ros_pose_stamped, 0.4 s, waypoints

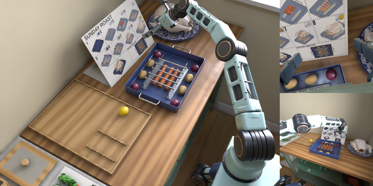R 690 -503 158, 69 0 -73, 1 -100 0, 138. Base. Camera 130 609 1148, 31 -55 -78, -87 -49 0
pose: {position: {x: 0.6903, y: -0.5028, z: 0.1584}, orientation: {x: -0.929, y: -0.003, z: -0.370, w: 0.000}}
gripper: {position: 0.1376}
base: {forward: 0.0000, left: 0.0000, turn_left: 0.000}

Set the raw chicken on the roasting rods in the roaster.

pose: {position: {x: 0.6903, y: -0.5026, z: 0.1581}, orientation: {x: -0.929, y: -0.003, z: -0.370, w: 0.000}}
base: {forward: 0.0000, left: -0.0100, turn_left: 0.000}
